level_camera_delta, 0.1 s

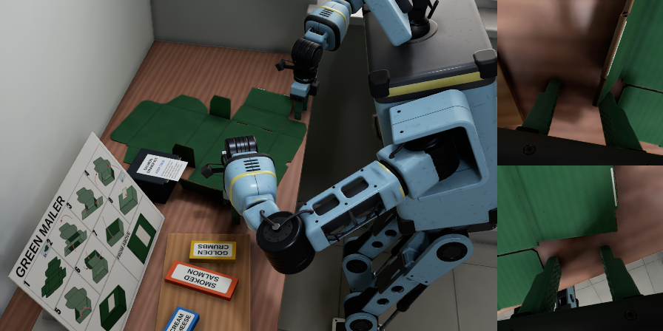R 179 1130 1510, -1 100 -1, 38 1 92, 44. L -4 1130 1074, 0 100 0, 38 0 93, 44. Base. Camera 1982, 1 67 74, 100 -2 0

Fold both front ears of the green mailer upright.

R500503500499500500500 L500503501500500500500 B500500500
